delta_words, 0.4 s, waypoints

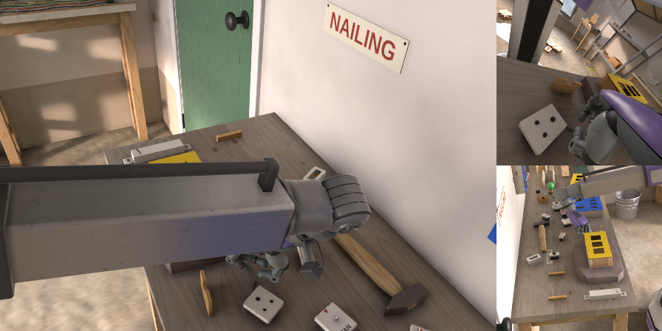R 33 582 432, 0 100 1, -94 -1 34, 0, tips 17 35 104, 19 60 105, 6 37 87, -8 31 78, -19 33 70. Base. Camera 601, 2 62 79, 100 -3 0

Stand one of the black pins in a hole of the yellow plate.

R right 1 down 15 ccw 1t500500501i500500500m500500500r500500500l500500500
